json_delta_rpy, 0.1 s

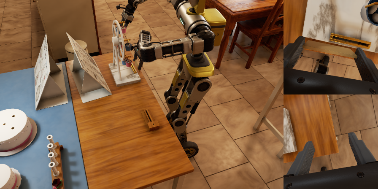R 440 -372 198, 43 9 -90, 18 -98 -1, 62. L 370 -46 107, 24 5 -97, 20 -98 -1, 89. Base. Camera 527 1218 1069, -11 -70 -70, -99 14 1

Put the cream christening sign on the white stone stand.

{"left": {"position": {"x": 6.0, "y": -13.7, "z": -6.1}, "grip": 0.72}}
